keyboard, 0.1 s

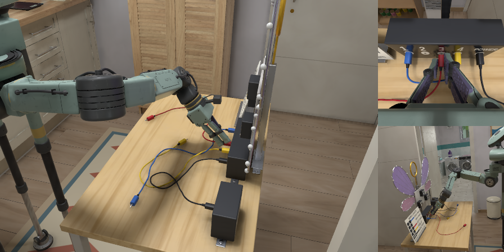R 116 615 857, 62 77 -16, -26 0 -97, 13. Base. Camera 675, 0 55 83, 100 -1 0

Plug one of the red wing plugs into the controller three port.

> d2 x13
